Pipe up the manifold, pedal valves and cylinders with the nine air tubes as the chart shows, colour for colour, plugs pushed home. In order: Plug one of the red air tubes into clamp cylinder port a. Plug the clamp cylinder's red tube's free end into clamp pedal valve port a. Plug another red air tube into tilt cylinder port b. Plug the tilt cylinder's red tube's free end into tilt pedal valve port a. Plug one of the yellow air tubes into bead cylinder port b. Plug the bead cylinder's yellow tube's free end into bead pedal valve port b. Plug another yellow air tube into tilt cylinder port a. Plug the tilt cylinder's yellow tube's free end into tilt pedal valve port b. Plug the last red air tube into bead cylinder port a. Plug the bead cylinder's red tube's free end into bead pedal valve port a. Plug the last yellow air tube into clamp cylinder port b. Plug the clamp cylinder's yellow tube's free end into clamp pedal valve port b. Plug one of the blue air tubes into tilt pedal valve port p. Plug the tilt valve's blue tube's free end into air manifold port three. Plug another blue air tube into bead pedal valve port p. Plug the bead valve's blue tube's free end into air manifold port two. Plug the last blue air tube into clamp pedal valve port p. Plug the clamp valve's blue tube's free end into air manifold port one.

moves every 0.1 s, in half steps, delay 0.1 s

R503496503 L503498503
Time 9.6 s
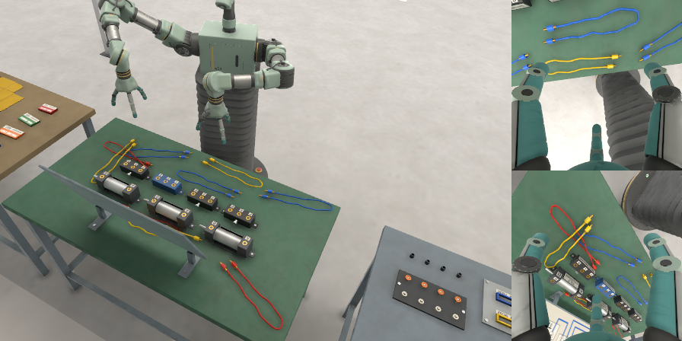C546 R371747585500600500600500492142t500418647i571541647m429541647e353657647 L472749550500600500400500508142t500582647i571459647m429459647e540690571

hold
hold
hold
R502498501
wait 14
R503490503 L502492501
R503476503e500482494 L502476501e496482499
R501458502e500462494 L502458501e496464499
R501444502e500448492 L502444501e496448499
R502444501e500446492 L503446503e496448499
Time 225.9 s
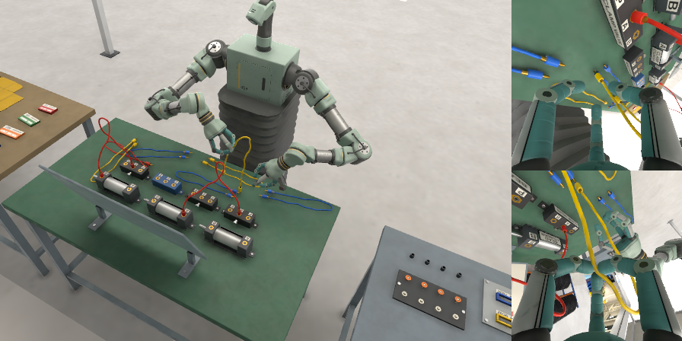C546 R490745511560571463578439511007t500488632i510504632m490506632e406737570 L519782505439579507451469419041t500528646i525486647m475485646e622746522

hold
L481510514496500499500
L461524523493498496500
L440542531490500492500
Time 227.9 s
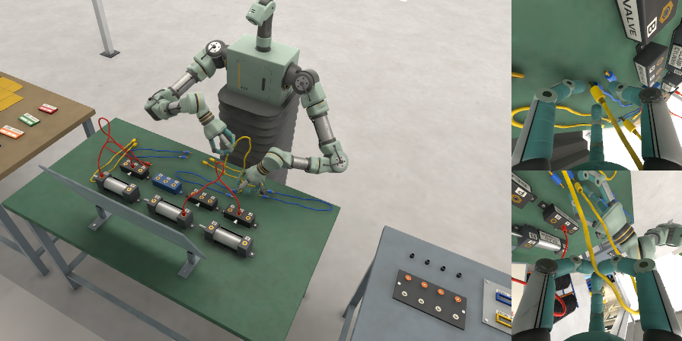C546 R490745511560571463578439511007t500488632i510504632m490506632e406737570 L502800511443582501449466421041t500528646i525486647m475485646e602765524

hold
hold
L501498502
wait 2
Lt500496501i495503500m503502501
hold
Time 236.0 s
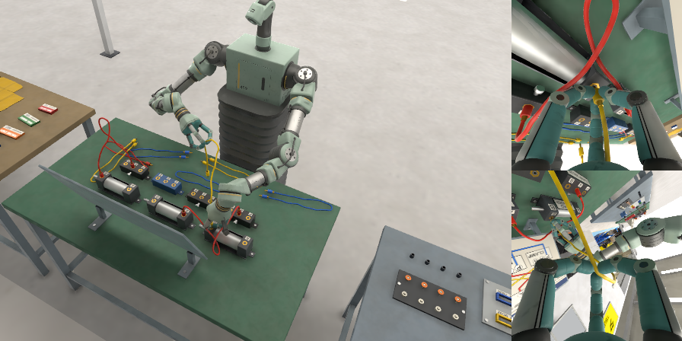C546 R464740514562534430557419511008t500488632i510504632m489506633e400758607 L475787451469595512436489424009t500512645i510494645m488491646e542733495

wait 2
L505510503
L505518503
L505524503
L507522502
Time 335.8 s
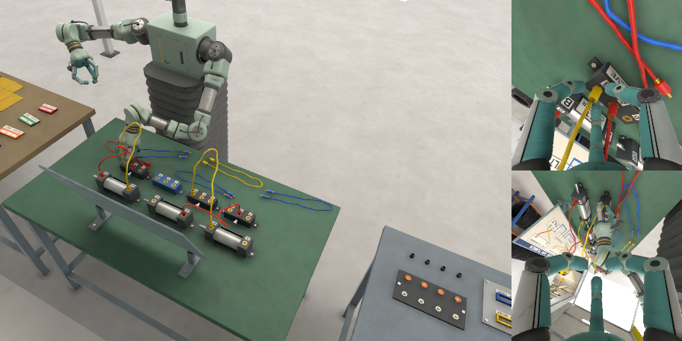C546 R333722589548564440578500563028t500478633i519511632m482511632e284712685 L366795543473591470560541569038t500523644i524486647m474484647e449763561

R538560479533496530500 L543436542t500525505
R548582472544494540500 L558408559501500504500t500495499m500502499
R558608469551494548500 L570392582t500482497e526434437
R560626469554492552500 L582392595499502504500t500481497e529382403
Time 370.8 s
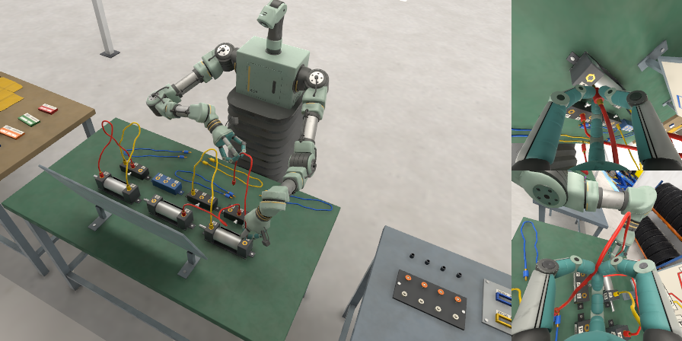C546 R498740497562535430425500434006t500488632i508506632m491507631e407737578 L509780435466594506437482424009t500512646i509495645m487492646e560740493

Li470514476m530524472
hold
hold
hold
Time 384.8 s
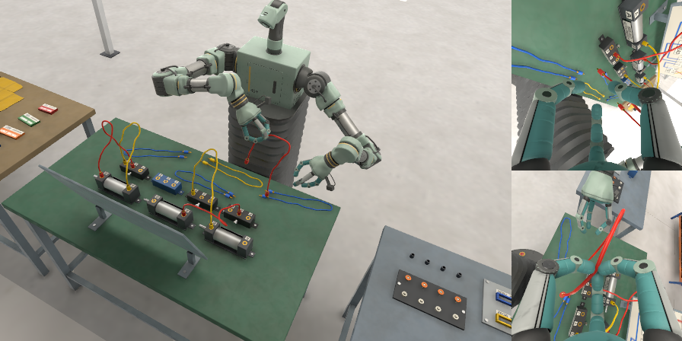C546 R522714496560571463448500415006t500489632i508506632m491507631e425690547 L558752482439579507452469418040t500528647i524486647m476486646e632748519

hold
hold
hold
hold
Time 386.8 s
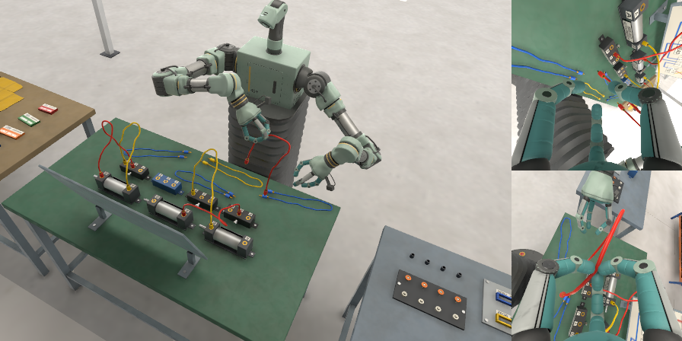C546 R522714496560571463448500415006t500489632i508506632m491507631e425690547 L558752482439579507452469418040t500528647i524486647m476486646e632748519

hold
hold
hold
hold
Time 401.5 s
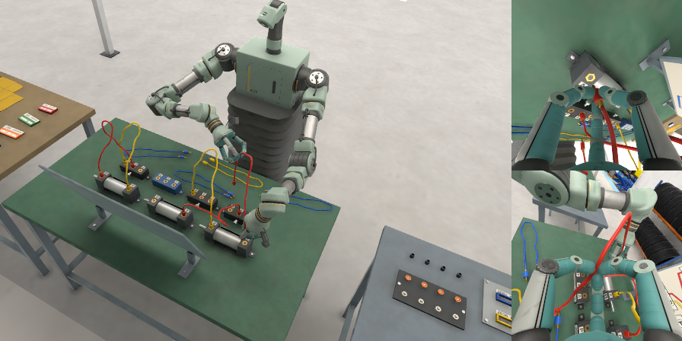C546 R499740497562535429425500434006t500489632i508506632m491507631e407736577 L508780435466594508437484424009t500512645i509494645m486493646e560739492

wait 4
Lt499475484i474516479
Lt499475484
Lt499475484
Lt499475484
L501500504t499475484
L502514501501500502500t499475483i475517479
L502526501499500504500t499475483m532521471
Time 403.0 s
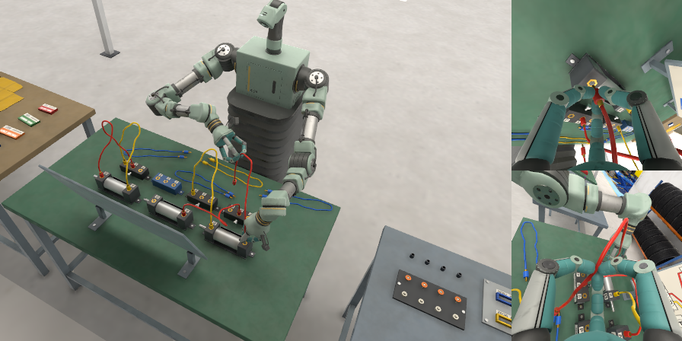C546 R499740497562535429425500434006t500489632i508506632m491506631e407736577 L508785435465593508437483424009t500512645i509494645m487493646e560740493

L502512506t498475484
L501510504t498475484
Lt498475484
Lt498475484
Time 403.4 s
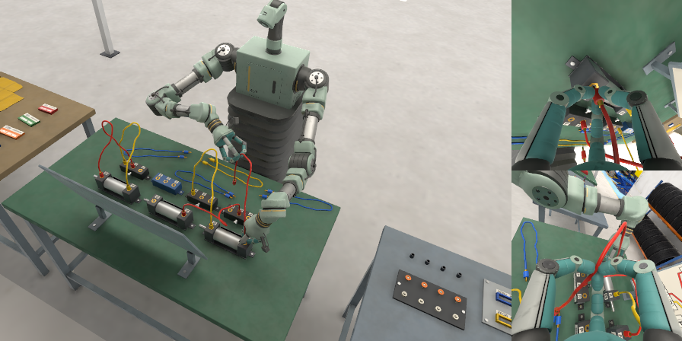C546 R499740497562535429425500434006t500489632i508506632m491506631e407736577 L508787434464593508437483424009t500512645i509494645m486493646e560741493

Lt498475484i476517480
Lt498475484
Lt498475484
Lt498475484
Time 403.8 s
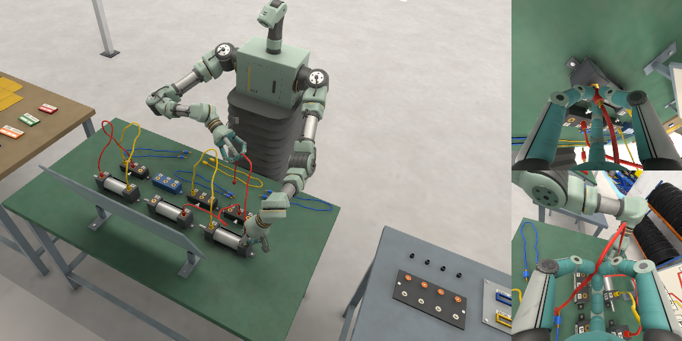C546 R499740497562535429425500434006t500489632i508506632m491506631e407736577 L508787434464593508437483424009t500512645i509494645m486493646e560740493

Lt498475484
Lt498475484i476516481
L502504506t498475484
L504510505t498475484
L504518505t498475484
L505522505t498475484
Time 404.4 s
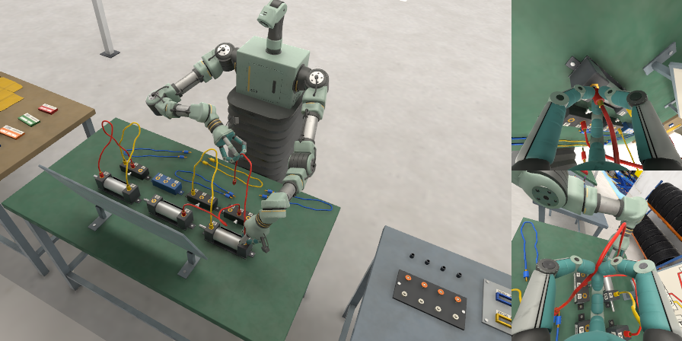C546 R499740497562535429425500434006t500489632i508506632m491506631e407736577 L508788434464593508437483424009t500512645i509494645m487493646e560741493

L505522505t498475484
L505526505t498475484i477517482
L505530505t498475484
L505532505t498475484
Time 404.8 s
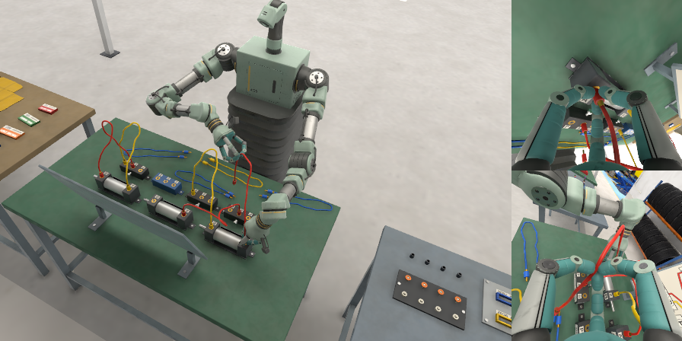C546 R499740497562534429425500434006t500489632i508506632m491506631e407736577 L508789434464593508437482424009t500512645i509494645m486493646e560741493

L505530505i472517475m533517474
hold
hold
hold
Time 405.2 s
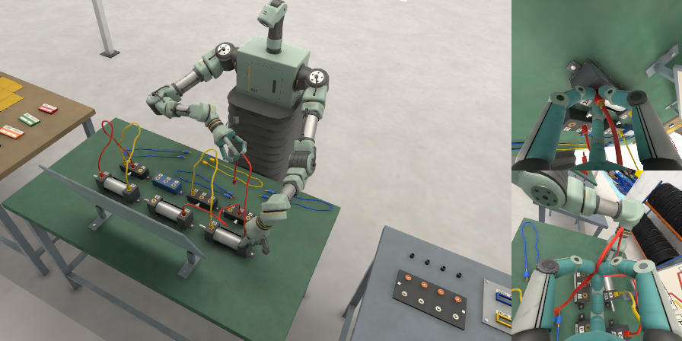C546 R499740497562534429425500434006t500489632i508506632m491506631e407736577 L509790434464593507437481424009t500512645i507494644m485494646e560741493

L506512507t500477485i476516479m531516477
R501498498 L506500507t500489494i488508492m516508492
L506496507t500501500i501500500m501500500
L508492506t500501500i501499500m499499500
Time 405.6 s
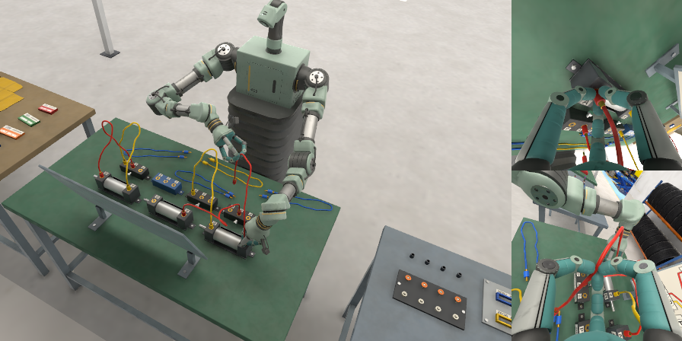C546 R499740497562534429425500434006t500489632i508506632m491506631e407736577 L509790434464593507437482424009t500512645i507494644m485494646e560741493

L516472504t500502500i503498500m498499500
L527446501501500502500t500503499i504498500m498499499
L554416493504500505500t500511500i511494501m494495499
L582400490507500509500t500513500i513494502m492493499
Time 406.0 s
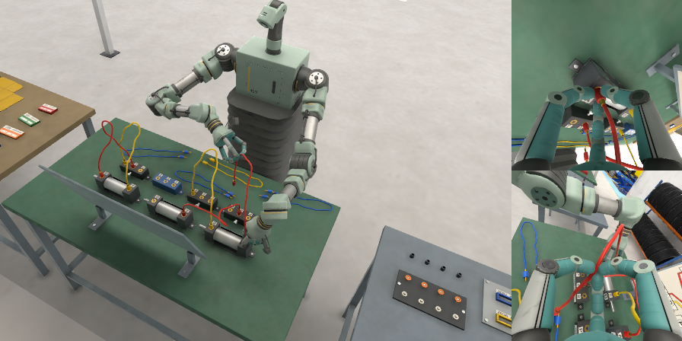C546 R499740496562535429425500434006t500489632i508506632m491506631e407736577 L510788434464593508437483424017t500516646i510492644m481492647e562741493

L614402493510494512500t500509501i511495502m495495500
L633412507514488515500t500504501i507497502m498497501
L630430537517474510500m501499501
L615444570519462503500e655518519
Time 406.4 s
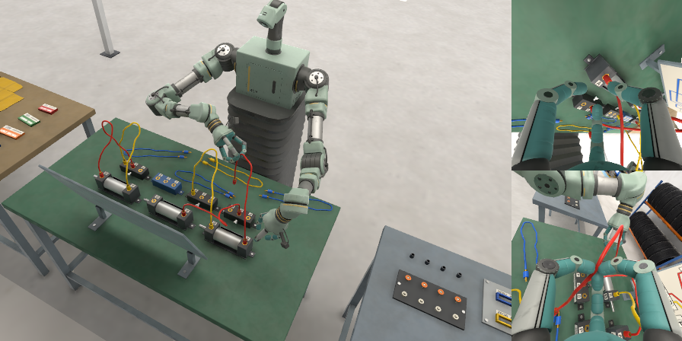C546 R499740497562534429425500434006t500489632i508506632m491506631e407736577 L522775433460591511439482422038t500527646i521487646m475487646e573738490

L600456605524450496500i501500500
L590462631528440490500i501500500
L580468648532432489500
L571476653534426488500
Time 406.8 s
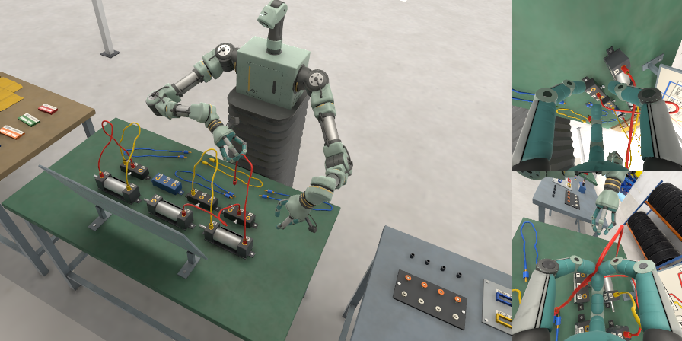C546 R499740497562535430425500434006t500489632i508506632m491506631e407736577 L542765445456589509462491408040t500528647i524486646m476486647e600741495

R515502500500494500500 L555486647537422492500e638484565
R538510496500486500500 L535498634538422496500
R564518493500476500500 L511512615539422500500
R584524489500470500500 L490524598540422503500
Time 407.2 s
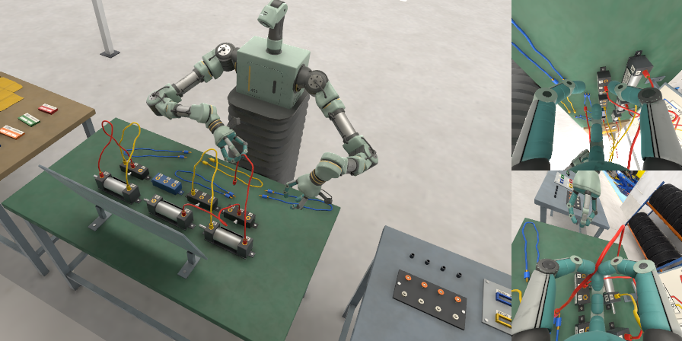C546 R501740496564535431427500432006t500489632i508506632m491506631e408736576 L552762467457590507502509400040t500528647i524486646m476486647e624739506

R590528488500466500500 L474534586541422505500
R590530488500466500500 L464538579543422507500e523528537
R576530491500472500500 L459540576544424509500e512536536
R557530495500480500500 L458542574546424508500e508540535
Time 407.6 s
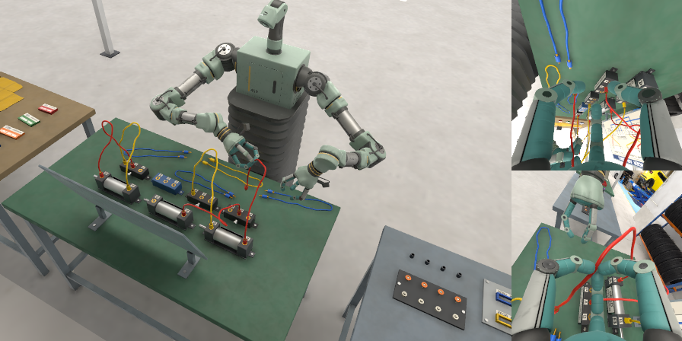C546 R515745494574535443439500420006t500489632i508506632m491506631e414735567 L550767481452588507542530414040t500528647i524486646m476486647e633740513

R535530499498488501500 L456542572546426508500e504542536
R519532503 L456542572548426508500e502544537
R509534504500496500500 L457540570546432508500
R505536505 L462538565544436509500
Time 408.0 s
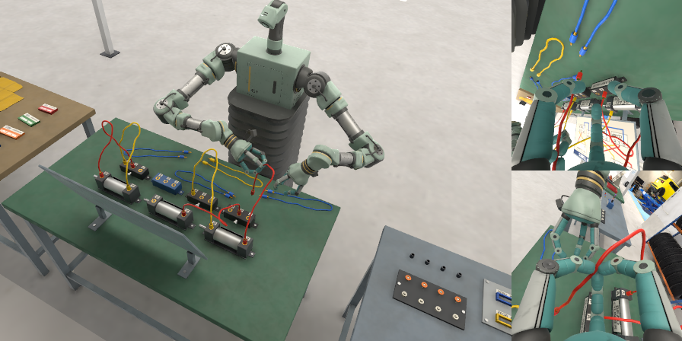C546 R522750493579535450447500416006t500489632i508506632m491506631e418735562 L544773491446584507567548443040t500528647i524486646m476486647e634746519

R503536503 L467532555537448506500
R501536502 L474524542530458504500
R499528502 L483514530519472503500
R499516502
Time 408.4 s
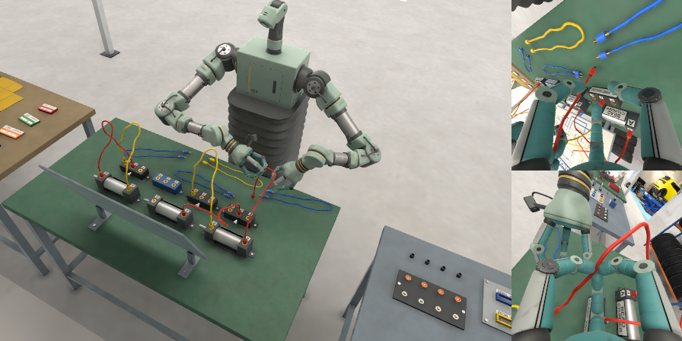C546 R523756494580535451448500415006t500489632i508506632m491506631e419738563 L537779500440580507578560480040t500528647i524486646m476486647e634752524

hold
hold
hold
hold
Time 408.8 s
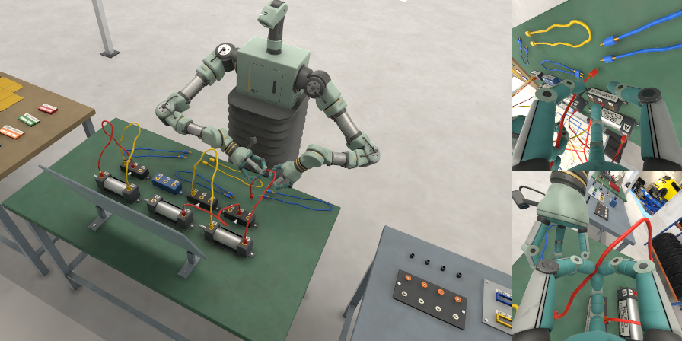C546 R523759494580535451448500415006t500489632i508506632m491506631e419739563 L536781503439579506578561491040t500528647i524486646m476486647e634753526

hold
L499498502
R499496504
R497496505 L496500501
hold
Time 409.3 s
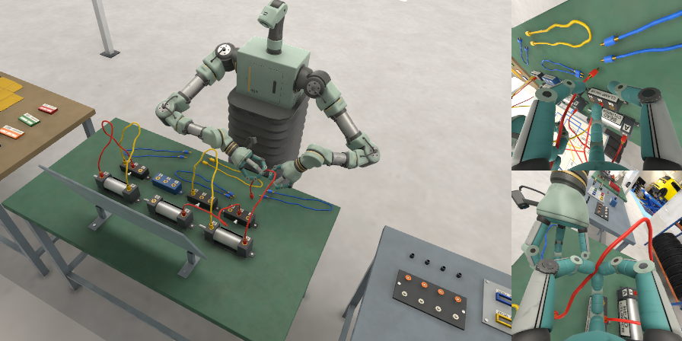C546 R523759494580535451448500415006t500489632i508506632m491506631e419739563 L536781503439579506578561491040t500528647i524486646m476486647e634753526

L499498502
hold
hold
R501486504 L491500511
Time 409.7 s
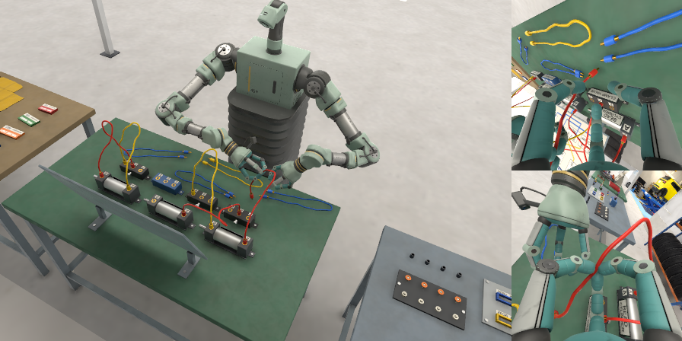C546 R523759494580535451448500415006t500489632i508506632m491506631e419739564 L536781502439579506578561491040t500528647i524486646m476486647e633754526

R501476504 L483502515
R501476504 L481502516
hold
L495498505500500500500
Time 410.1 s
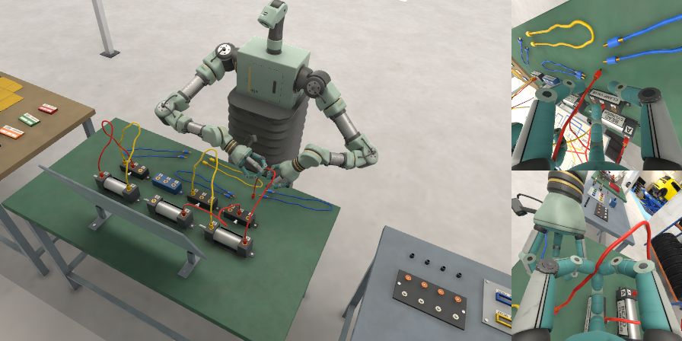C546 R523756494580535451448500415006t500489632i508506632m491506631e419738563 L534782504439579506578561491040t500528647i524486646m476486647e632755526

hold
hold
R499496504
hold
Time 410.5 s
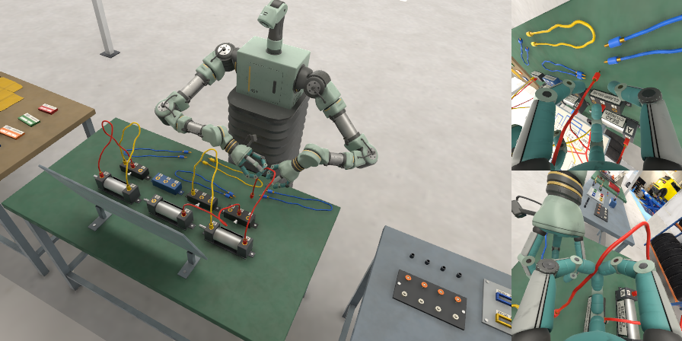C546 R523756494580535451448500415006t500489632i508506632m491506631e419737563 L533782504439579507578562491040t500528647i524486646m476486647e632755525

hold
hold
hold
hold
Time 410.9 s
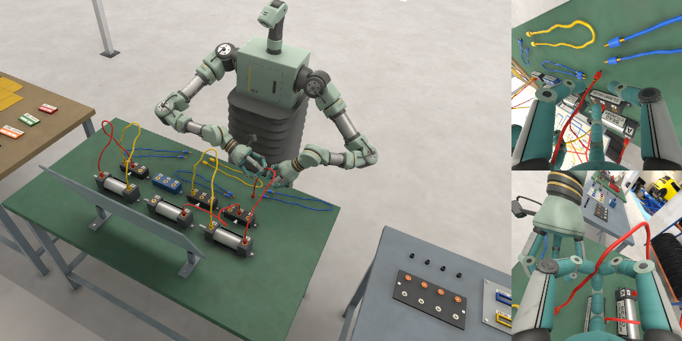C546 R523756494580535451448500415006t500489632i508506632m491506631e419737563 L533782504439579507578562491040t500528647i524486646m476486647e632755525

hold
L482516497504500501500e475524501
L465536493511500503500e457540502
L447556490516500504500e436554501
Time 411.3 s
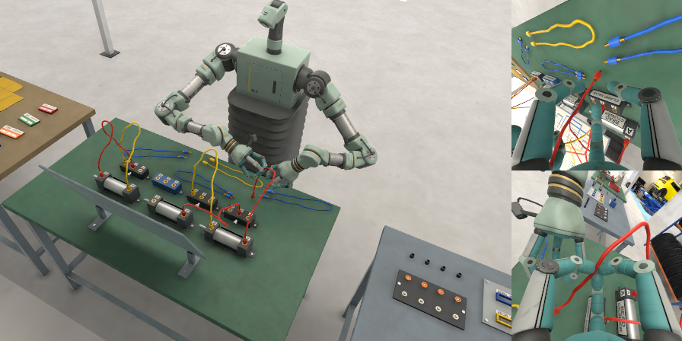C546 R523756494580535451448500415006t500489632i508506632m491506631e419737563 L532783504439579507578562492040t500528647i524486646m476486647e631756525

L439566490516500504500e428556503
L436568495513500503500e427556508
L440566502
R501496504 L448558508
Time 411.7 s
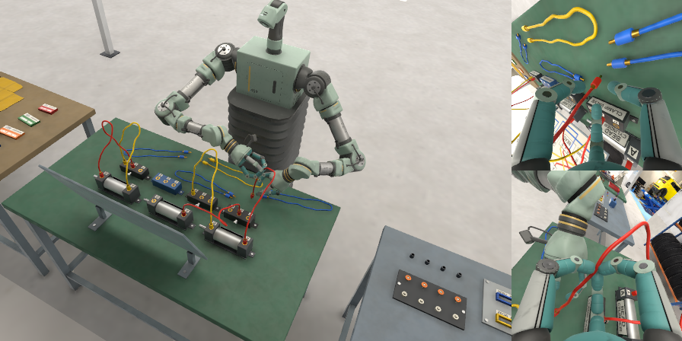C546 R523756494580535451448500415006t500489632i508506632m491506631e419737563 L523793502437576514577564497040t500528647i524486646m476486647e622764526

L458548512
L472530510
hold
hold
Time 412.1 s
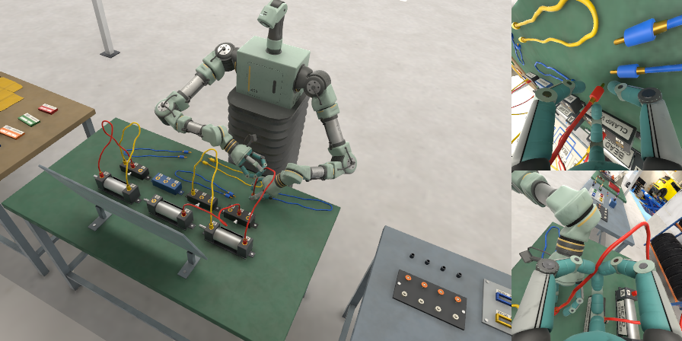C546 R523756494580535451448500415006t500489632i508506632m491506631e419737563 L517801503437576515577564498040t500528647i524486646m476486647e614770528

hold
hold
hold
hold
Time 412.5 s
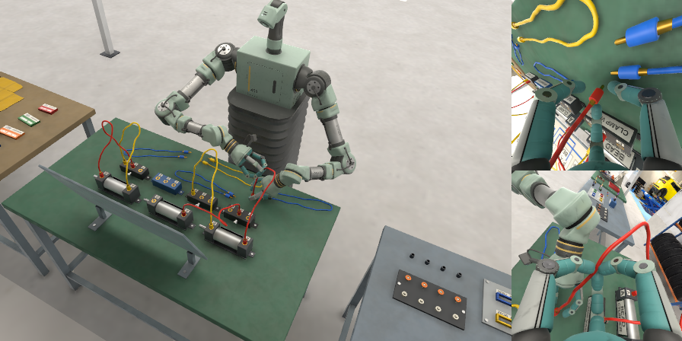C546 R523756494580535451448500415006t500489632i508506632m491506631e419737563 L516801503437576515577564498040t500528647i524486646m476486647e613771529

hold
hold
hold
hold
